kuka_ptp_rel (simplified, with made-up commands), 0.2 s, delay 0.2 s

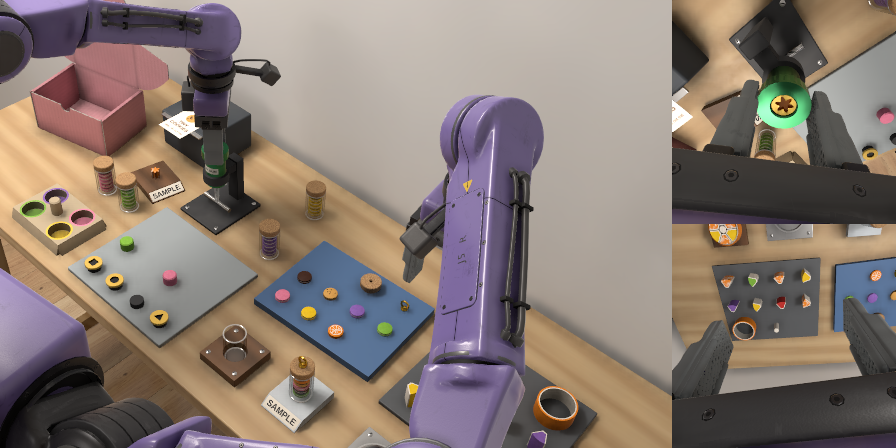R joints 147 70 58 99 57 140 154, 440 -389 308, 0 0 -100, 0 100 0, 94. L joints 129 -12 6 62 26 -78 160, 620 118 138, 0 0 -100, -80 -60 0, 42. Torso joints 687. Base. Camera -163 -599 983, 62 38 -69, 57 -82 7

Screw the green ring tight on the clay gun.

R: PTP_REL {A1 -0.05, A2 0.02, A3 0.01, A4 0.02, A5 0.02, A6 -0.06, A7 0.05}
L: PTP_REL {A1 -0.72, A2 3.30, A3 5.05, A4 -0.15, A5 -6.69, A6 -0.33, A7 -19.68}
L: GRIP(34.1)
